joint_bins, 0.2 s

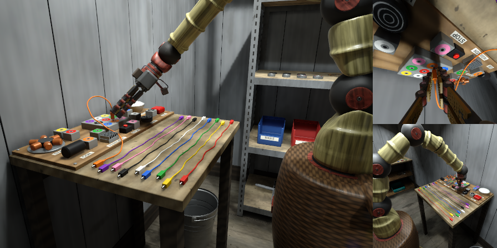R joints 9 16 31 86 69 36 -103, 757 42 79, 53 47 -71, -65 76 3, 11. Torso joints 78. Base. Camera 191 737 310, 37 -87 -31, -92 -39 0

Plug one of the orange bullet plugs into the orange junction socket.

129 128 128 128 128 129 127 0 128 128 128 128
